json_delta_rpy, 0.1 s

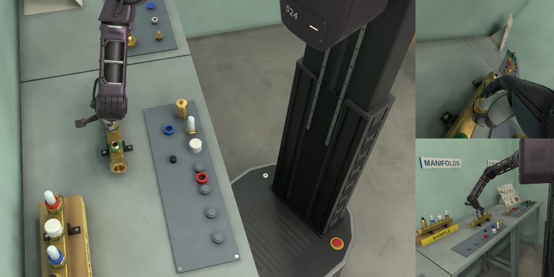R 457 -294 82, 0 1 -100, -39 -92 0, 33, tips 13 17 104, 19 61 106, 5 62 106, -8 36 47, -18 35 43. Base. Camera 786 499 1123, -38 -46 -80, -77 63 0

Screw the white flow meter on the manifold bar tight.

{"arm": {"position": {"x": -0.4, "y": 0.4, "z": 0.4}, "rotation": {"roll": 0.0, "pitch": 0.0, "yaw": 12.2}, "grip": 0.49, "ring": {"ring_x": 0.0, "ring_y": 0.2, "ring_z": 1.7}, "little": {"little_x": 0.0, "little_y": -1.0, "little_z": 1.7}}}
